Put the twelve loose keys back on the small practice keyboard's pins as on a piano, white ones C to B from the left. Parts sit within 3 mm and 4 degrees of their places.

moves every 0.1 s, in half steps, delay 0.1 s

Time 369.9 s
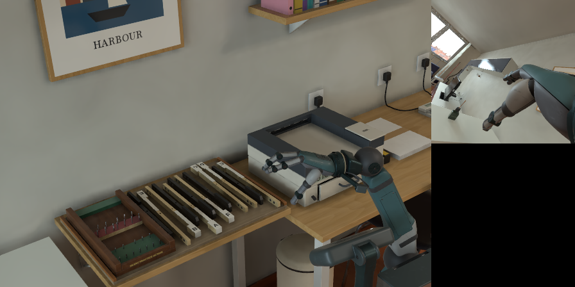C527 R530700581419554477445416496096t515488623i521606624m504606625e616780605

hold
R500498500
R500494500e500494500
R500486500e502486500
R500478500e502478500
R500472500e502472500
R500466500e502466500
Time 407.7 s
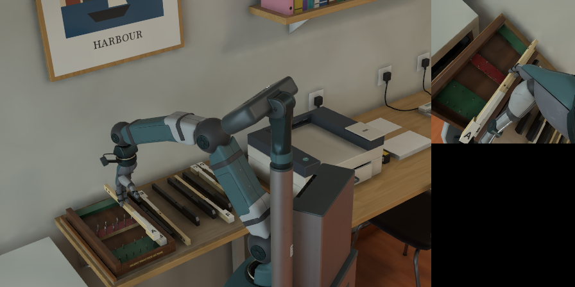C527 R418769674531580449459560568096t515464606i523630607m502631608e487690633

R496510502
R498510502
R500510500i483497499m518497501
R500510500m518497500
R500508500500498500500i482497498m519497500
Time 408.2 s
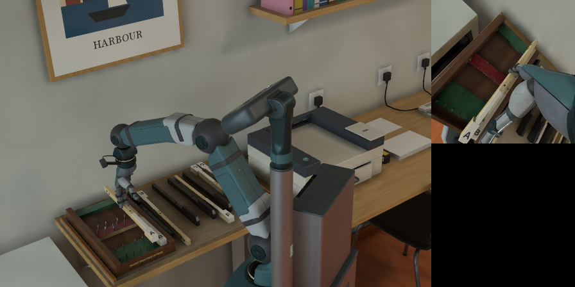C527 R417772674531580448459560569096t515464606i523630607m502630608e486691633

R500506500i482498498
R500504500
Ri481498498m520498499
hold
hold
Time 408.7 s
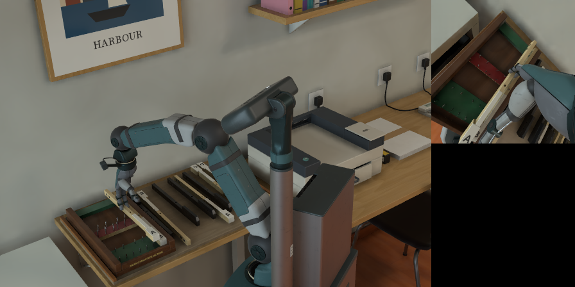C527 R417773674531580448459560568096t515464606i523629607m502630608e486691634

Ri480498498m521498499
R500502500
R500508500502502502500
R500516502i479497499m522497500
R500516500i479497498
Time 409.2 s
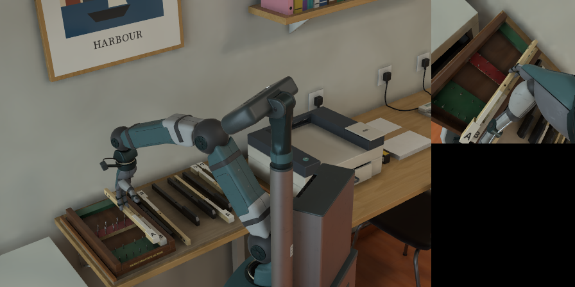C527 R417774674531580448459560569096t515464606i523630607m502631608e486691634

R500518500502500502500
R500516500i478497498m523497499
R502514500502500502500m523496499
R502512500502500502500
R502508500i477497497m524496499
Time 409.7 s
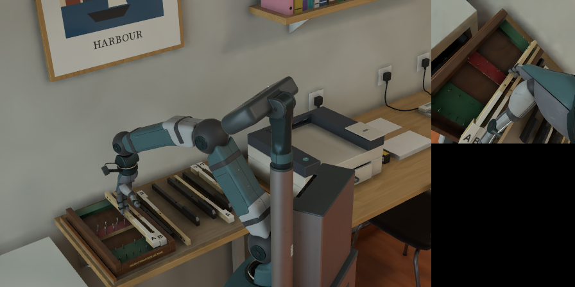C527 R417778674529581449458559569096t515464606i523629608m502630608e486691634

R502504500
hold
hold
Ri498500500m502500500
Rt508506505i500502498m502501500
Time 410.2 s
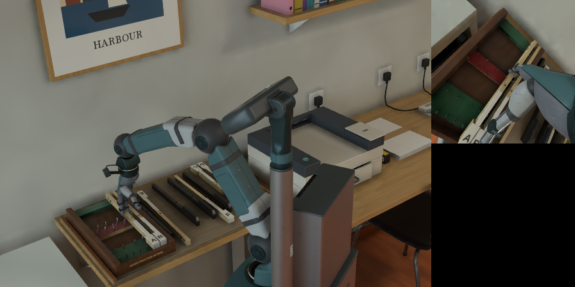C527 R417779674529582450458558570096t515464606i523629607m502630608e486691634

Rt538532512i503507495m502505500
Rt558569505i505513490m503517496
Rt549598483i505514489m503523491
Rt522589469i504508493m503519490
Rt496558474i505504495
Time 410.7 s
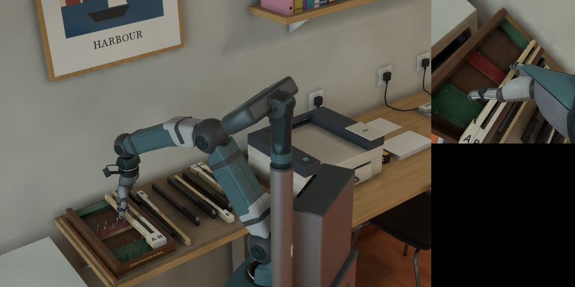C527 R417779674529581450458558570096t576527613i529642598m503648604e486691634

Rt488527489m503503497
Rt490511496i503501498
R500498500i501497503m503498503
R500484500i499489512m502488513
R502464502i498488512
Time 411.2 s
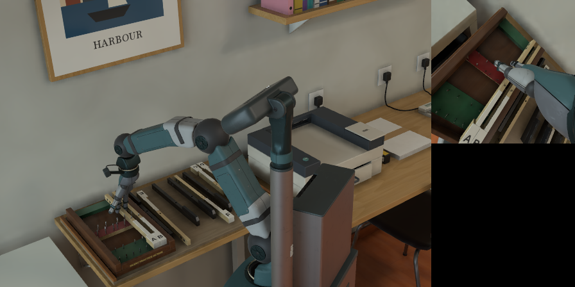C527 R418779674528581449458558570049t569587587i534645594m504657598e486691634

R506450505498510498500i498488511m501489511
R509444507496526496500i499494505m501495504
R515460514496544496500i500497503m500495504
R518482518498556498500i500498502m500499500
R520500520500562500500t499501500i500496503m500496503
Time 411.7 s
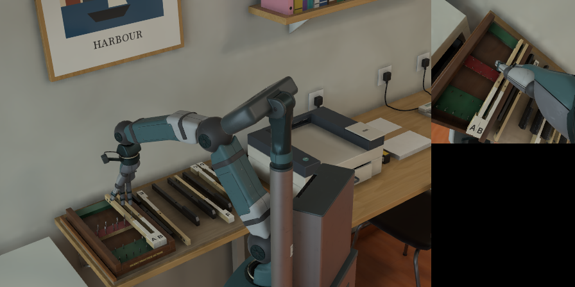C527 R419768676521580444471560575034t568587586i532631608m505642613e489690633

R520504524500562500500t497503499i499495503m500494505
R521502528500562500500t501500500i500501499m500498502
R521502532500562500500
R520502536500562500500m500502498
R522504540500564500500
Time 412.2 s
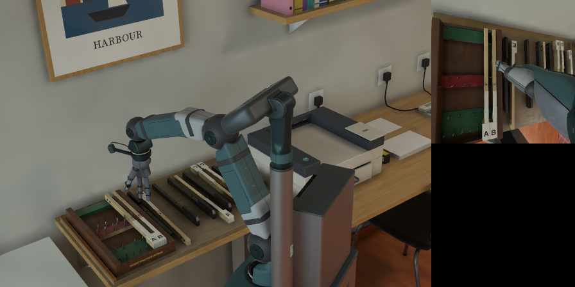C527 R423769682488580441515560579030t568588586i532629610m505638616e493688633

R524504545500564500500
R525502547500562500500
R527502551500562500500
R531502553500564500500
R535502556500564500500
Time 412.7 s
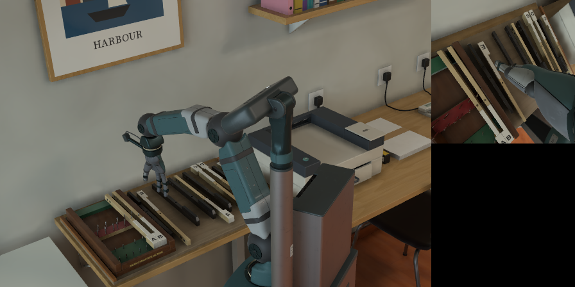C527 R428769694459580456554560558032t569588587i532630609m505639615e496688635

R536502558500562500500
R540504560500562500500
R544504563500562500500
R548502563500564500500
R552502564500564500500
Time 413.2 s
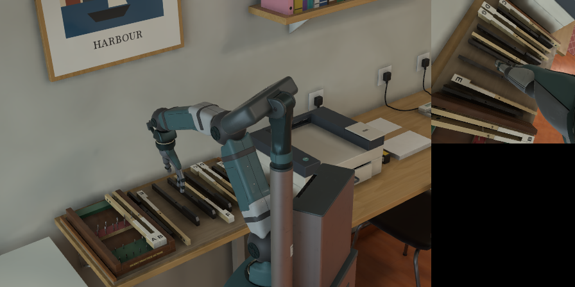C527 R438770710442580485577560520032t569588587i532630609m505639615e498689640

R556504564500564500500
R560504562500562500500
R562502563500562500500
R566502561500562500500
R570504559500562500500
